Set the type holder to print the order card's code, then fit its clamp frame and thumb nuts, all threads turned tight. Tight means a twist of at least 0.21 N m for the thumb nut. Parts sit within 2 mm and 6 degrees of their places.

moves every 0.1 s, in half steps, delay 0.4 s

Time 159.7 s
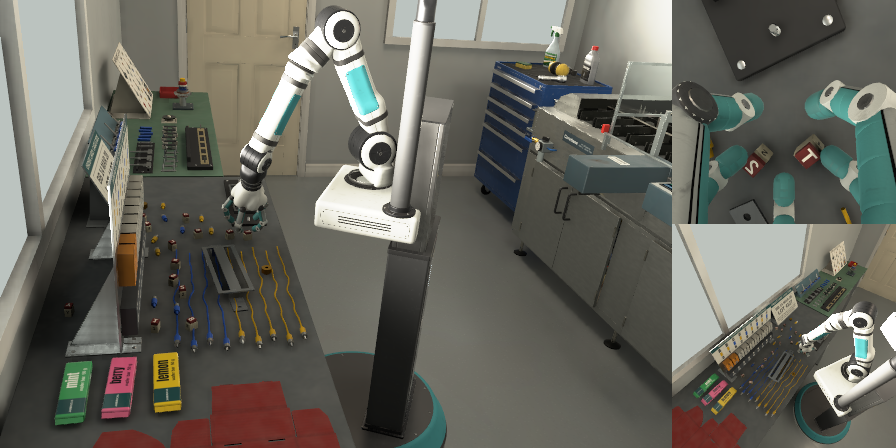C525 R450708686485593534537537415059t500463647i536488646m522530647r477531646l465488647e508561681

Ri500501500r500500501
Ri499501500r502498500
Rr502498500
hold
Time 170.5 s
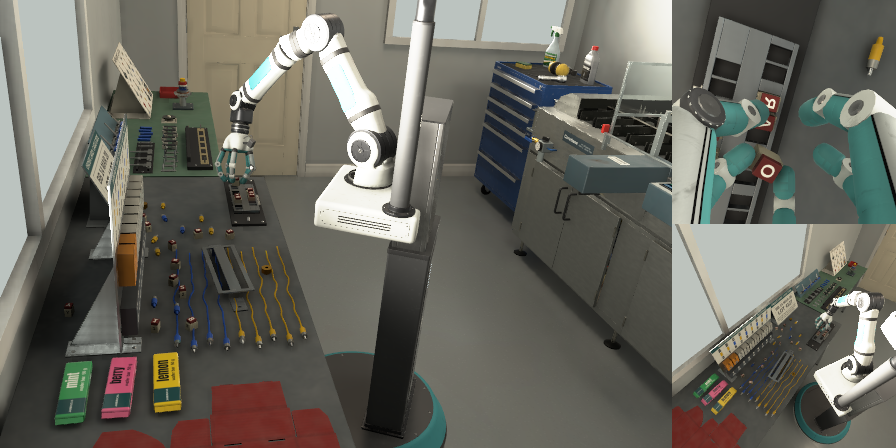C525 R437697745498593462406511531048t500468647i530490646m519525646r481526647l470490647e498571722

hold
hold
R502500500
R502506500
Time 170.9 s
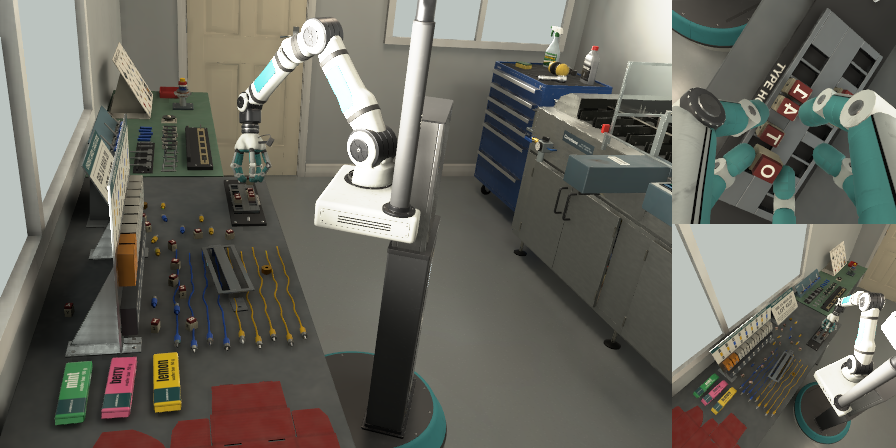C525 R446701756508593463401512507048t500468647i530490646m519525646r481526647l470490647e498574729

R500514502
R500518500r499498499
R500520500
R500518500
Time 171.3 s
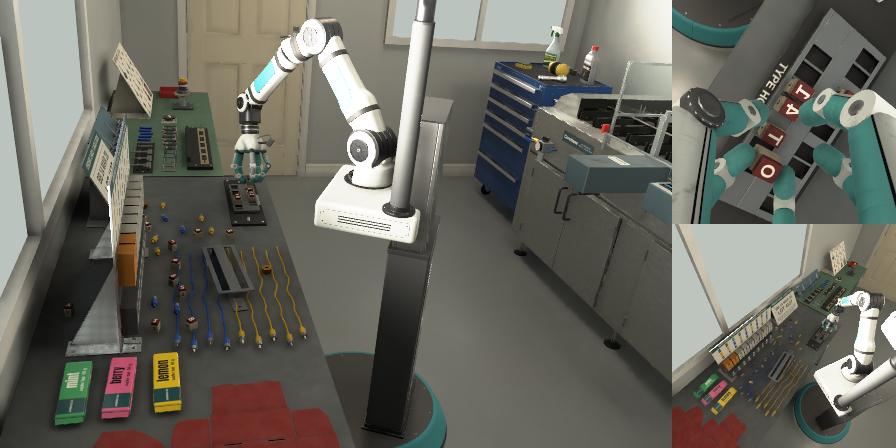C525 R446701756509593463401512507048t500468647i530490646m519525646r481526647l470490647e498574729

R502516500
R502512500
R502508500
R502506500
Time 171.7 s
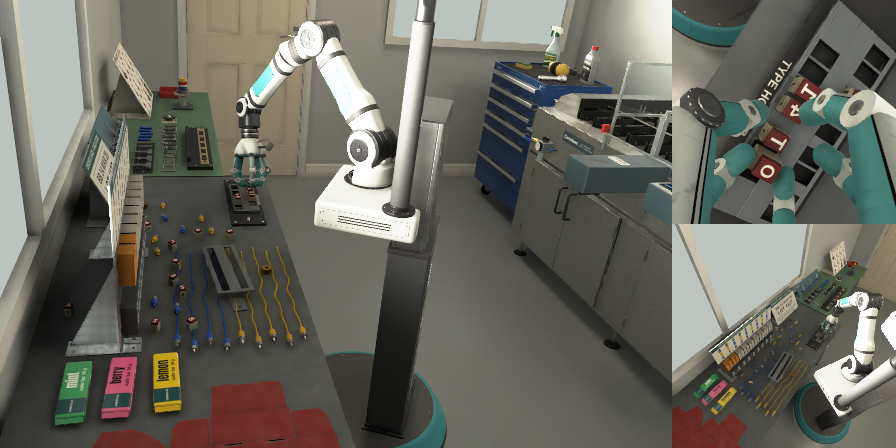C525 R446705756509593463401512507048t500468647i530490646m519525646r481526646l470490647e496576730

R502504500r500497500
hold
hold
hold
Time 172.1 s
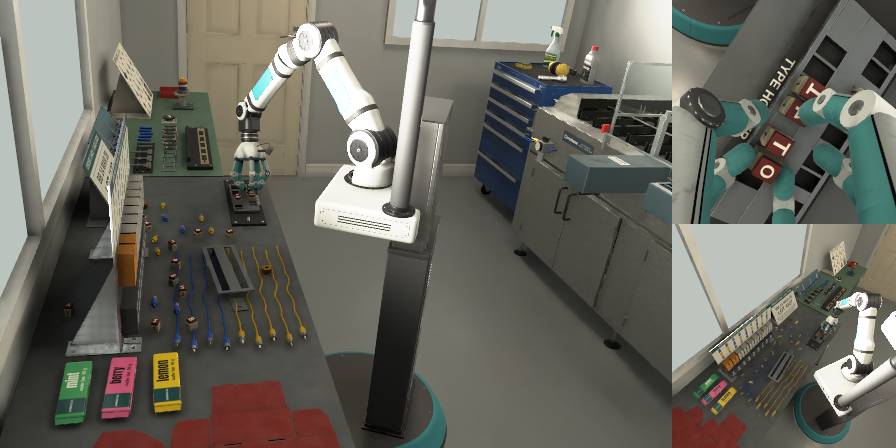C525 R446708756509593463401512507048t500468647i530490646m519525646r481526646l470490647e495578732

hold
R502498498t500496500i504499501m502503501r498501499l497500500
R503498495t500493500i507498501m504506501r495504499l493499500
R503496495i507498500r494506499l492498499
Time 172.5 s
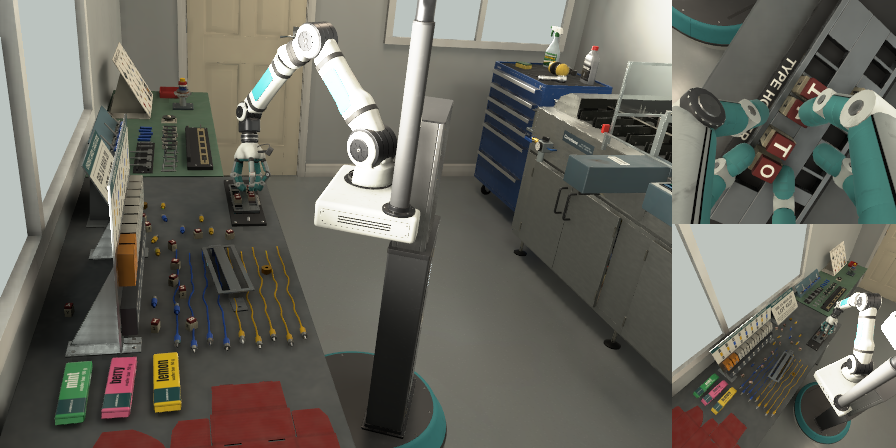C525 R446708756509593463401512507048t500468647i530490646m519525646r481526647l470490647e495578732

Rt500496500l494498500
R502496498r499503501l498499500
R502494498
R502492500
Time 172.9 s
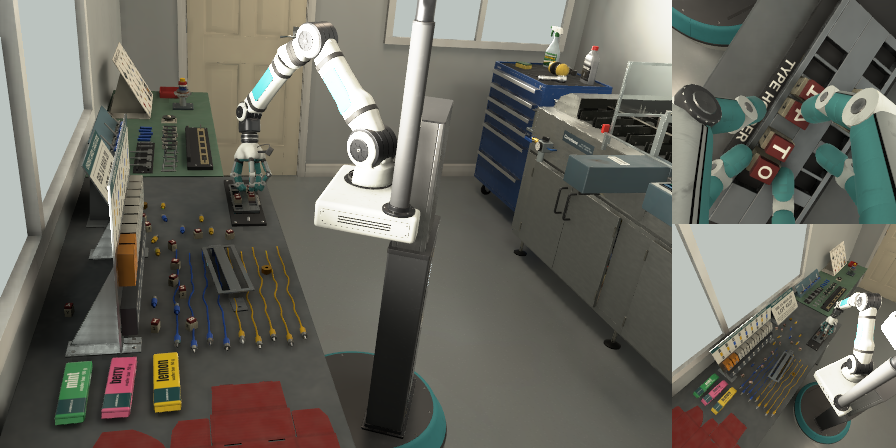C525 R446708756509593463401512507055t500464647i534489647m521529647r479527646l466490647e495578732

R502488500r501500500
R501474494500498500500
R496462480502492500500
R484464444504480501500
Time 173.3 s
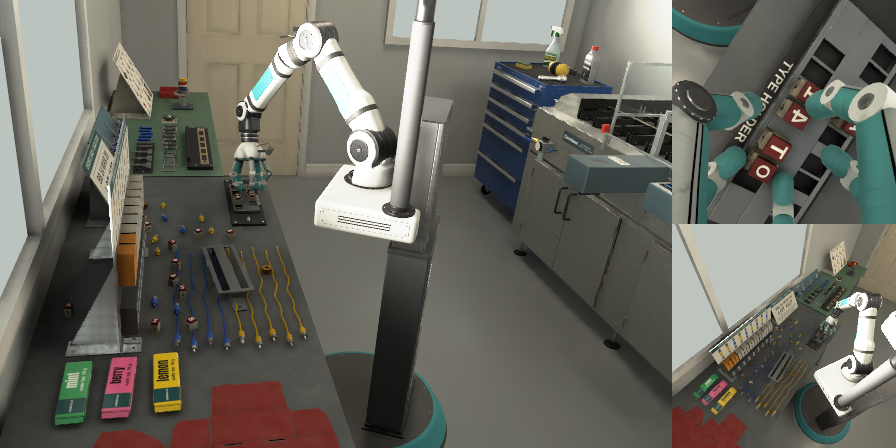C525 R446708755509593463401512507062t500461647i537488646m523531647r476532647l462488646e495577731

R471472406509466503500
R464484378511454502500
R462494365511448502500
R461498363509448505500
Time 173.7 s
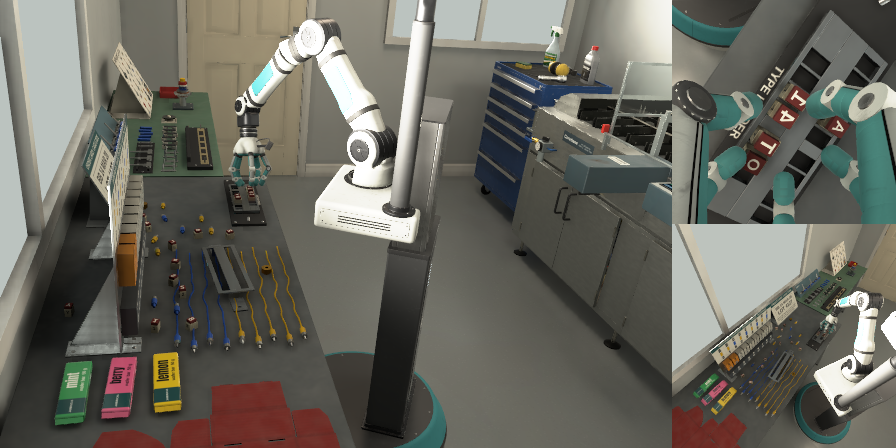C525 R445703754510593464401512504062t500461647i537488646m523531647r477531647l462488646e497575728

R461498363509448506500
R462498365510448508500
R462498365508450509500
R462498365506450509500
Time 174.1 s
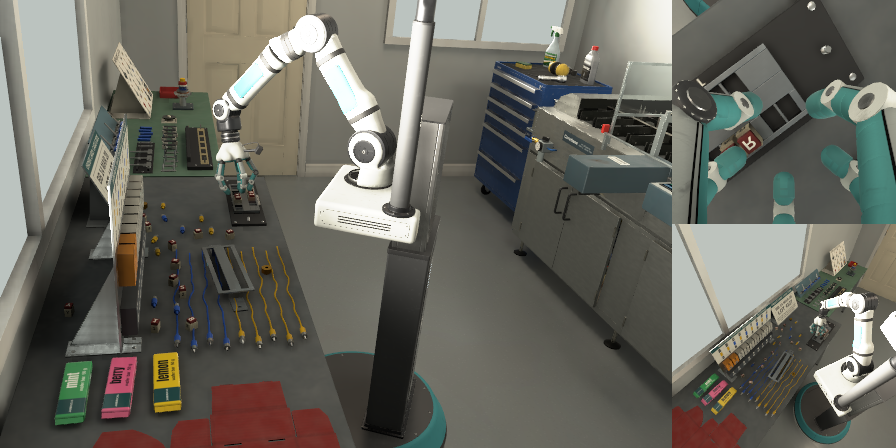C525 R437699726519596477406511469062t500461647i537488646m523531647r477531647l462488646e494570713

R462498365506448509500
R464498364506448511500
R462498367504448511500
R462498367502450512500
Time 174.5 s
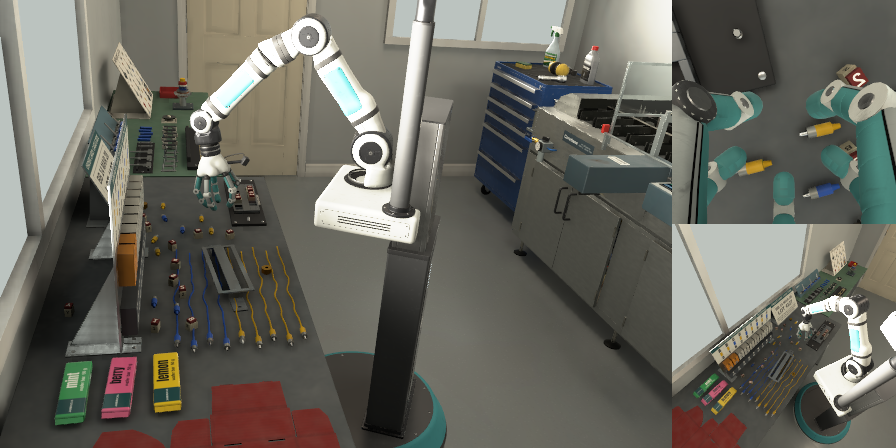C525 R428699697519598492423510436062t500461647i537488646m523531647r477531647l462488646e491569698

R464500366500450512500
R464512368500450512500
R466526378500452512500
R476538411499464508500
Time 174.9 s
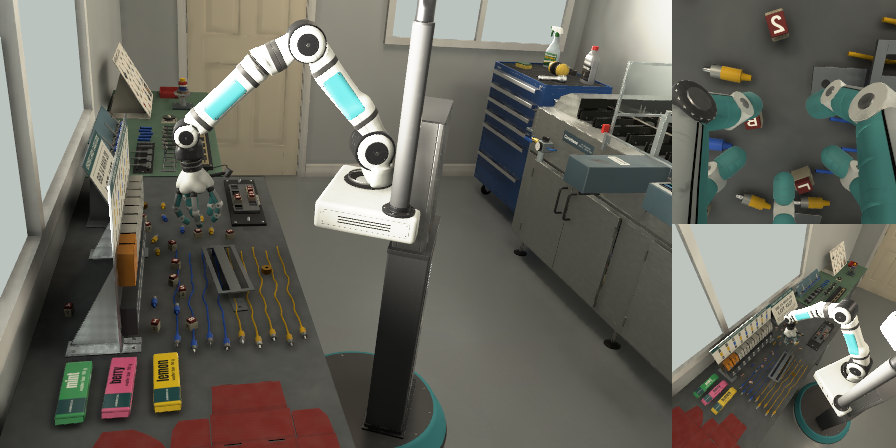C525 R419699667513599504453509412062t500461647i537488646m523531647r477531647l462488646e488572683

R487538448499480506500
R495524481498492502500
hold
hold
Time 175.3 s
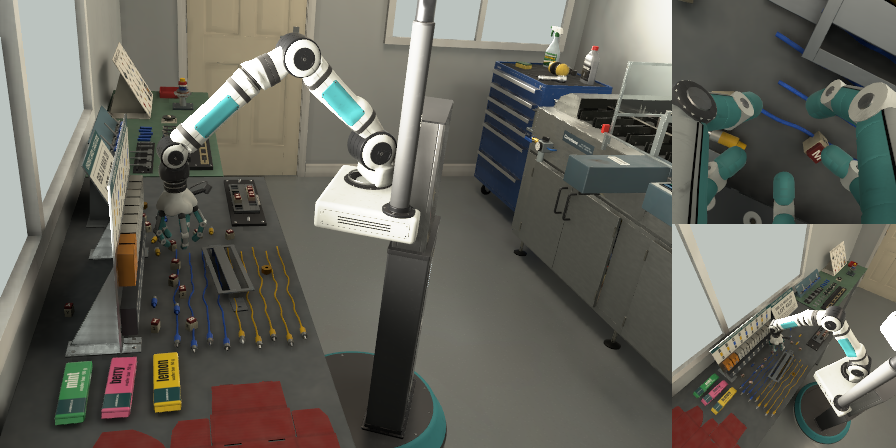C525 R411703642504600508484508402062t500461647i537488646m523531647r477531647l462488646e484578669

R502498502498500502500
R502498502
hold
hold
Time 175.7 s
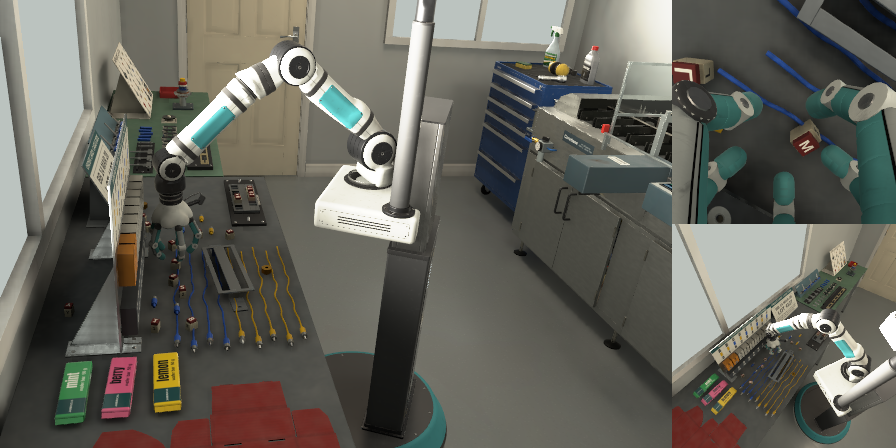C525 R409708635501600508493508401062t500461647i537488646m523531647r477531647l462488646e481582664

hold
hold
R503496504
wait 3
R502480502
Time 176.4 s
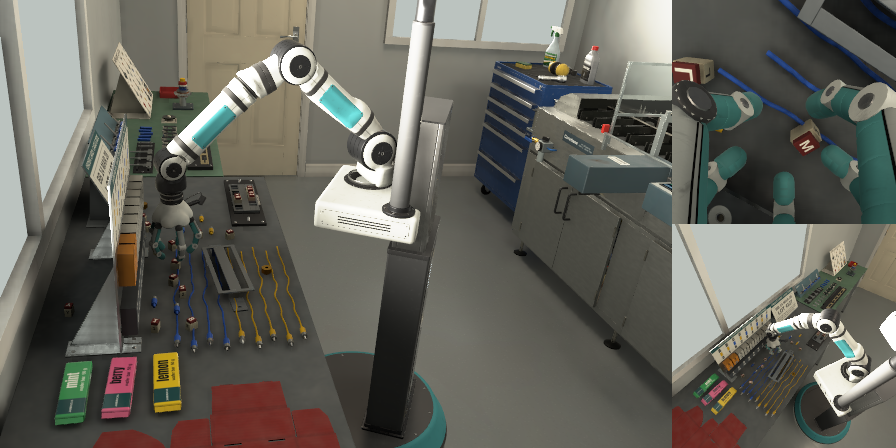C525 R409708635500600507493507400062t500461647i537488646m523531647r477531647l462488646e482582665

R504462501
R507456503
R509466505
R509492506500498500500
R509518506
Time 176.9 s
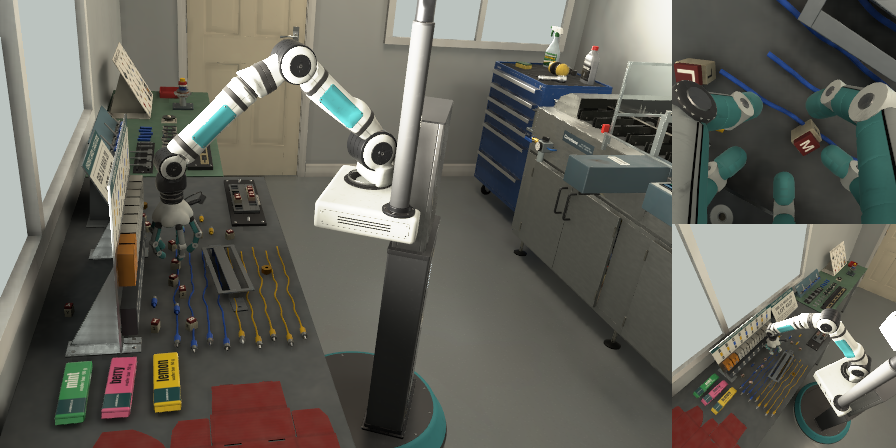C525 R409707635500600507493507400062t500461647i537488646m523531647r477531647l462488646e482581665

R509536505
R507540503
R504524501
R502506502
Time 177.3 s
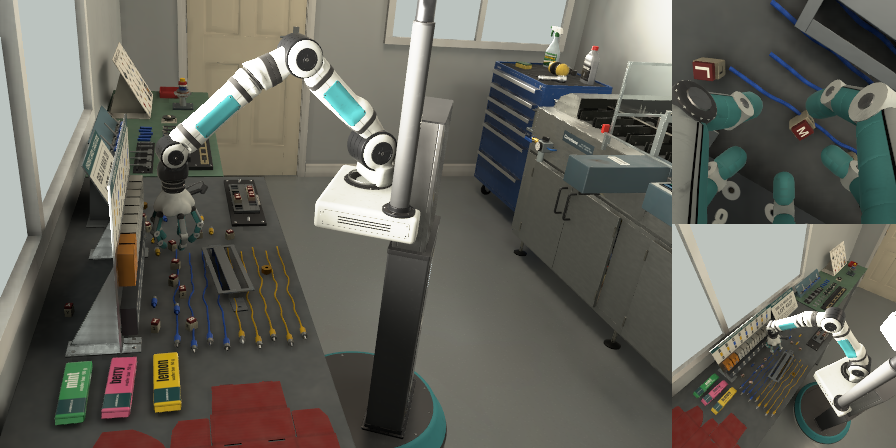C525 R410701636500600507494507400062t500461647i537488646m523531647r477531647l462488646e485578666

hold
hold
R502512502t500504500i497501500m497496499r502497500l503500500
R502528502t500505500i496501500m496495499r503496500l504501500
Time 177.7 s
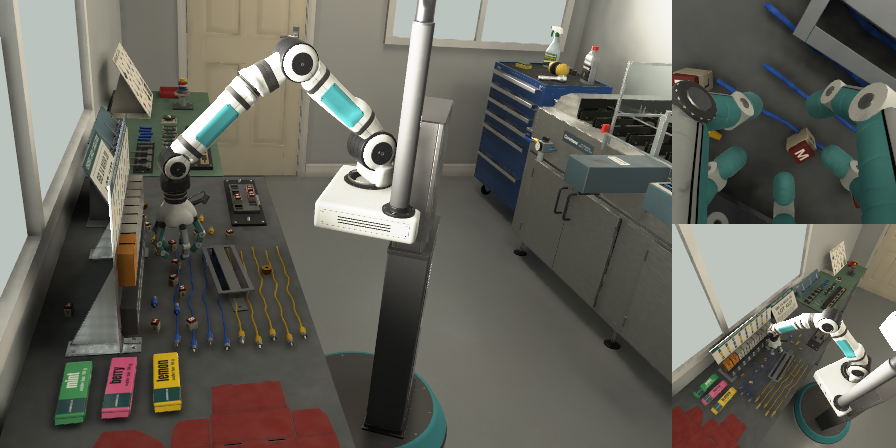C525 R411708636500600507494507400062t500461647i537488646m523531647r477531647l462488646e483581665

R502530502t500505500i496501500r503496500l504501500
R502522502t500504500i496501500m498497500r503496500l504501500
R504510501t500501500i499500500m500500501r500499500l502500500
Rt500501500i499501500m499499500r501499500l501500500
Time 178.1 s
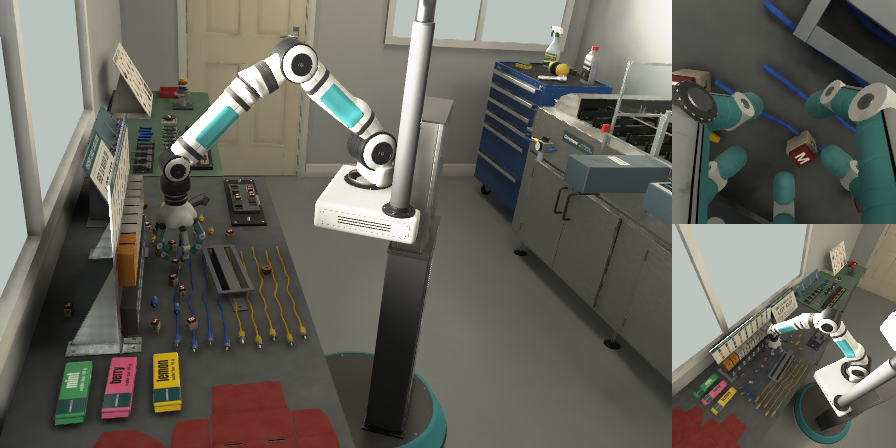C525 R411710636500600507494507400059t500463647i536488646m522530647r478530647l464488646e482581665

R502498502t500502500i499501500r501499500l501500500
Rm499498499
Rl501501500
Rt500499500i498500500m499499500l502501500
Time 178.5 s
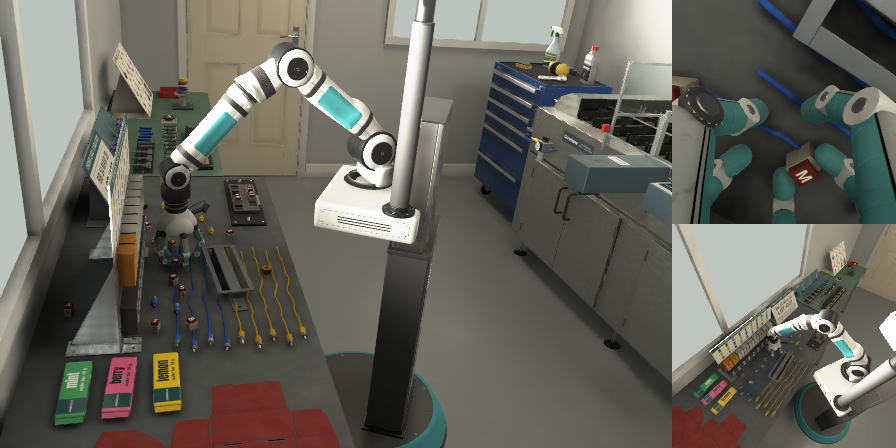C525 R411715636500600507494507400050t500467647i533489646m520527647r480527647l467489646e480584664

Rt500499500
R502494502r501499500
R502478502m499500500
R503458508500504500500
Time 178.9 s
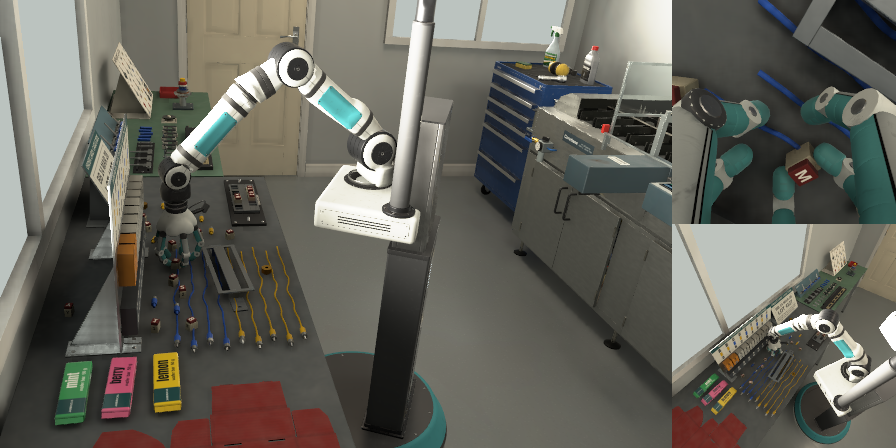C525 R411715636500600507494507400048t500469647i532490646m519526646r481526647l468490646e480584664

R509434529500522500500
R516424556500542500500r502500499
R521442584500564500500
R526470601500578498500m498500500
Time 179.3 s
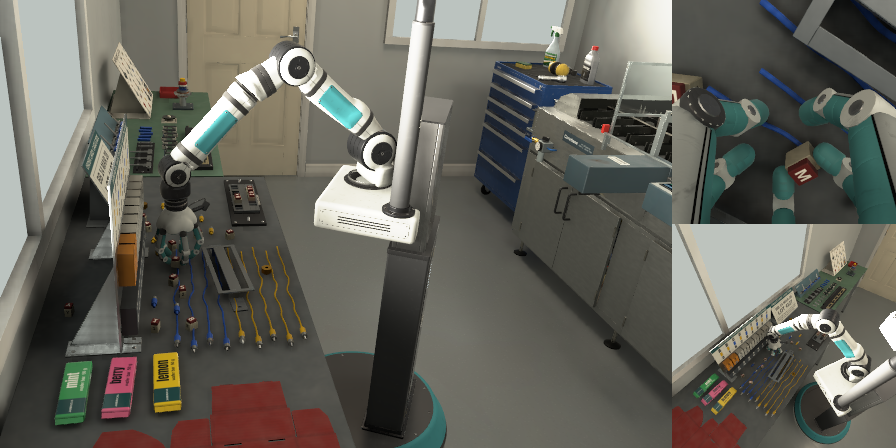C525 R411713637500600507494507400048t500468647i530490646m519525647r481526647l470490646e481583664

R527490607500584498500
R527496609500586500500
R527498609502586500500m498500500
R527498609502584500500
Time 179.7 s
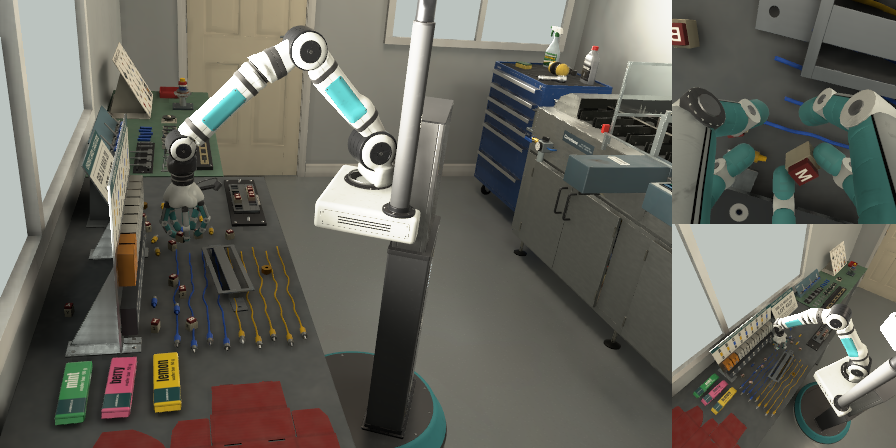C525 R415699650503600506458507410048t500468647i530490646m519526647r481526646l470490646e488574672

R529498609500584500500
R530498610500586500500
R529498609502586500500m498500499
R527498609502584500500
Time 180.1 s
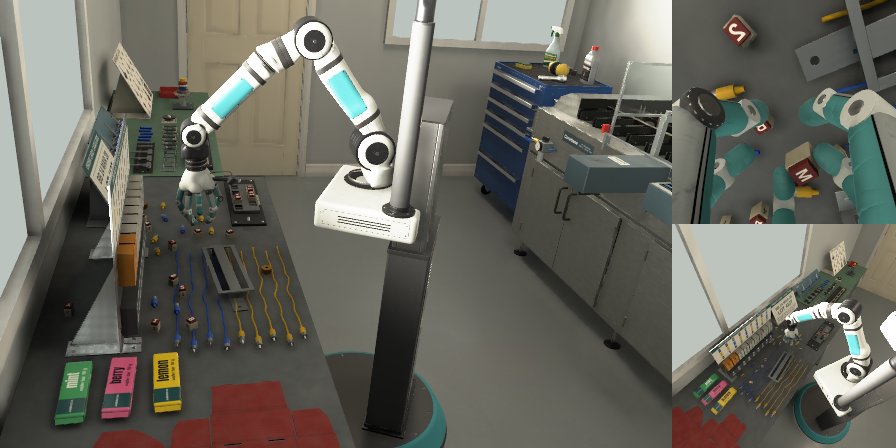C525 R421699674506600503412507453048t500468647i530490646m519526647r481526646l470490646e492569683

R527498609500584500500r502500500
R529498609500584500500
R529498609502586500500
R529500609502586500500m498499499
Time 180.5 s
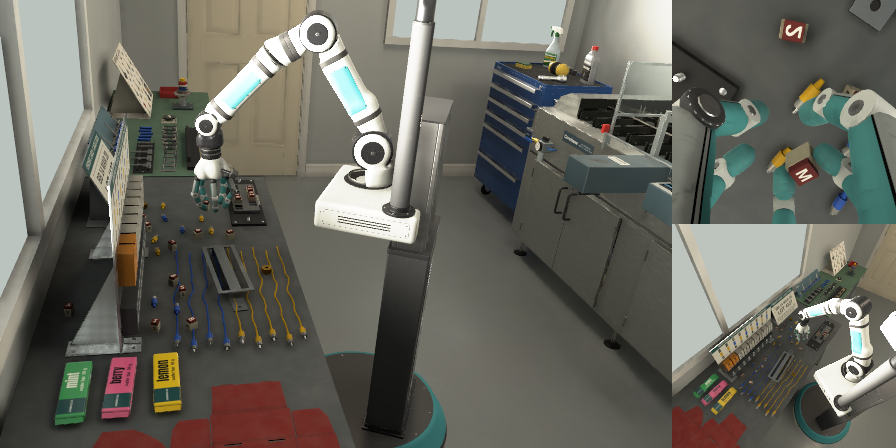C525 R426699694507600499401507508048t500468647i530490646m519526647r481526646l470490646e496566693

R527500607502582500500r502499500
R526504599500578500500
R521514573500558500500
R514522544502534500500
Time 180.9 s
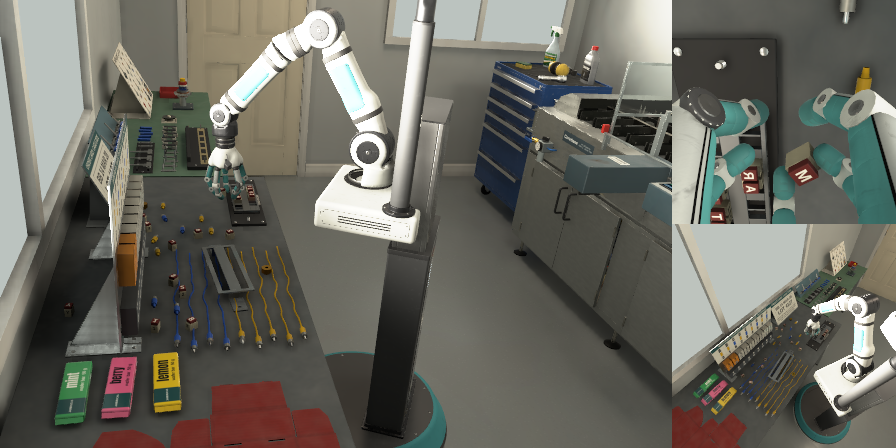C525 R432699720505600495431507572048t500468647i530490646m519526647r481526647l470490646e499565702

R505516519502514500500m498500500
hold
hold
Rr502499499
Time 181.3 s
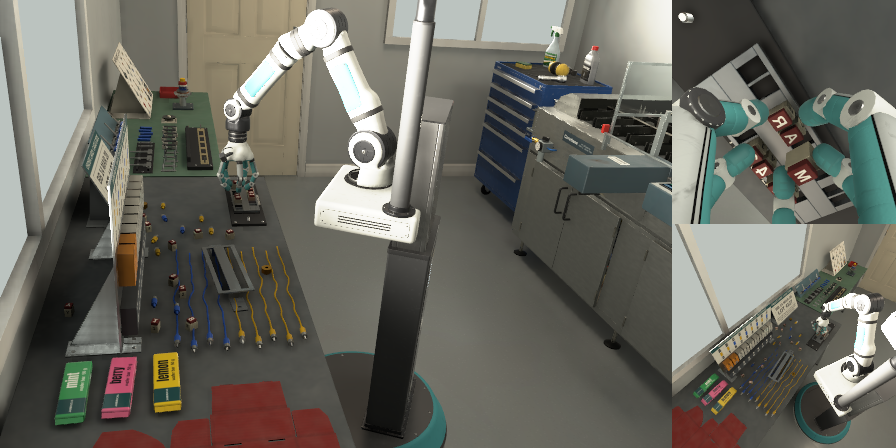C525 R437701739502600492474508596048t500468647i530490646m519526646r481526647l470490646e501566711

R502498500500500500500
hold
hold
R502498498
